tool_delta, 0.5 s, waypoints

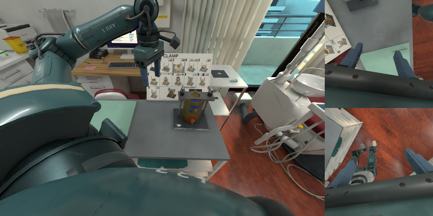R 455 61 -29, 0 100 0, 74 0 -67, 110. L -41 238 403, 1 100 0, -50 0 -86, 70. Base. Head 42 45. Camera 537, 0 71 71, 100 0 0

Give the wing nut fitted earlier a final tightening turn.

done
